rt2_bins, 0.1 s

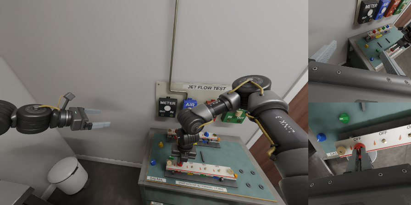R 405 -191 147, 0 0 -100, -27 -96 0, 9. L 535 180 387, 48 -73 -49, -83 -56 1, 110. Base. Camera 139 -13 712, 83 -11 -55, -14 -99 0

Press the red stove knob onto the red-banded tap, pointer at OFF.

0 128 128 127 128 128 128 254 128 128 128 128 128 128 0 128 128 128
